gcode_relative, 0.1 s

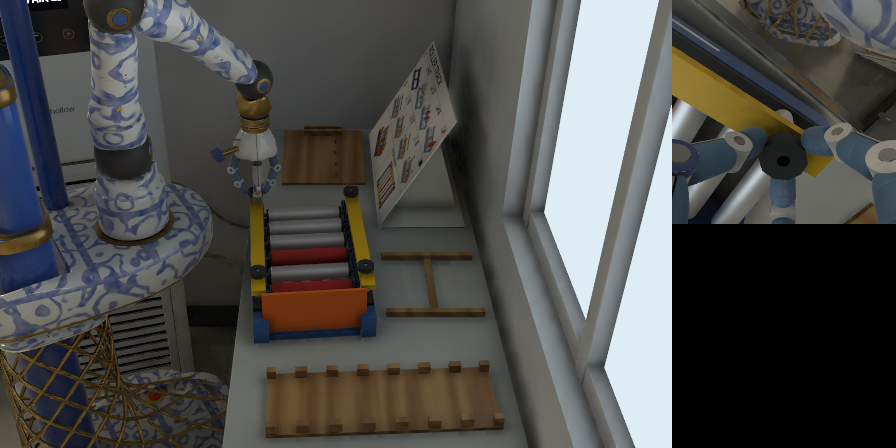R 304 -65 123, -3 1 -100, 34 94 0, 27, tips 0 -21 146, 19 11 146, -18 10 146. Base. Camera -302 -1437 1071, 41 71 -57, 87 -50 0

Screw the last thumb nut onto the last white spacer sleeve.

G91 G1 X0.0 Y0.0 Z0.0 A0.0 B0.0 C0.0 S11.7
